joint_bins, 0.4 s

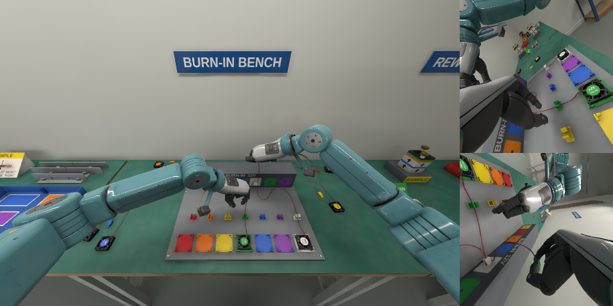R joints 65 32 -45 93 75 -61 -65, 615 -98 153, 59 13 -80, -9 99 9, 1, tips 17 34 106, 19 56 108, 7 45 63. L joints 72 25 -74 99 64 -55 -5, 496 -29 62, 12 -7 -99, -28 96 -10, 9, tips 15 -30 126, 17 -63 127, 7 -44 69. Torso joints 257. Base. Head 0 37. Camera 176 -1 517, 80 0 -60, 0 -100 0

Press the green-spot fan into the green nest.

100 154 144 124 175 123 67 1 128 128 128 128 128 128 128 128 128 126 179 147 161 139 112 154 90 129 129 128 128 126 128 128 129 131 128 128 128 128 128 128
